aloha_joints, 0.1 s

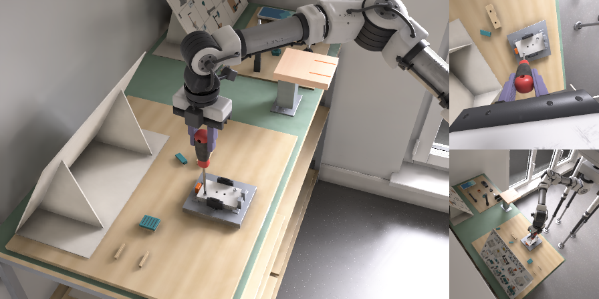R joints 34 112 -97 78 -67 87 139, 829 60 1067, 2 1 -100, -99 11 -2, 31. Torso joints 679. Base. Camera 500 813 1841, 25 -67 -70, -94 -34 0
[0.599, 1.956, -1.697, 1.368, -1.171, 1.512, 2.421, 0.28, 0.679, 0.000, 0.000, 0.000]

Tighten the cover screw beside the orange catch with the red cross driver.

[0.593, 1.953, -1.702, 1.359, -1.169, 1.522, 2.415, 0.19, 0.679, 0.000, 0.000, 0.000]
